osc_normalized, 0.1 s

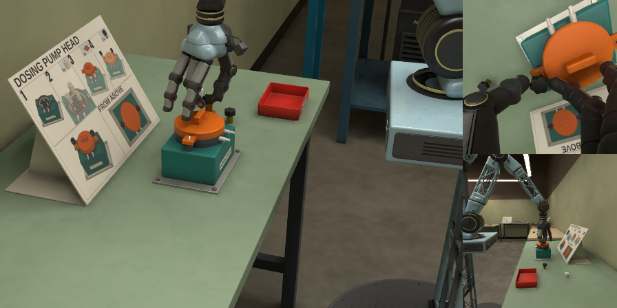R 571 53 151, 0 0 -100, 56 83 0, 29, tips 0 -28 176, 30 95 176, 0 24 178, -30 95 176. Camera 248 1566 856, 15 -86 -48, -98 -19 3

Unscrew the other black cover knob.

[0.000, 0.000, 0.000, 0.000, 0.000, 0.000, 0.55, 0.000, 0.000, 0.000, 0.000, 0.036, -0.019, 0.000, 0.000, 0.000, 0.000, 0.036, -0.019]
